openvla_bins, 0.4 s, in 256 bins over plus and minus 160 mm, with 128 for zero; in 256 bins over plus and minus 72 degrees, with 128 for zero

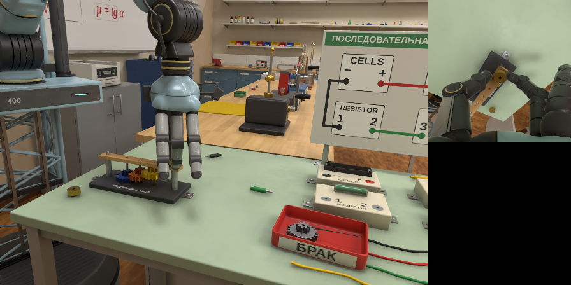R -86 29 700, -4 95 30, 20 30 -93, 32, tips 0 -29 176, 30 119 162, 0 27 178, -30 121 160. Camera 1148, 3 -96 -29

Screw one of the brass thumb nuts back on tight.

128 128 128 131 55 105 55 128 128 128 128 129 127 128 128 128 128 129 127
